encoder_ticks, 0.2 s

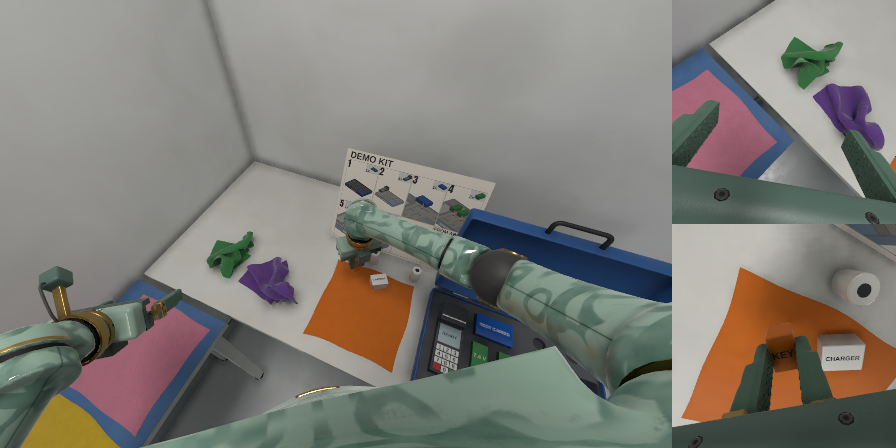R joints 40 17 -59 65 69 -94 61, 461 -150 82, 1 -1 -100, 11 -99 1, 21. L joints -19 37 -2 141 40 -88 56, 354 298 277, 67 0 -74, -1 -100 -1, 110. Torso joints 518. Base. Head -12 52. Camera 96 -15 749, 61 -12 -78, -20 -98 0
2500,2243,1381,2793,2832,983,2745,21,1829,2465,2023,3654,2508,1044,2681,110,518,0,0,2048,1917,2635

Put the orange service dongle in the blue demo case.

2453,2315,1390,2931,2852,931,2843,17,1829,2465,2023,3655,2507,1043,2681,110,518,0,0,2048,1917,2635
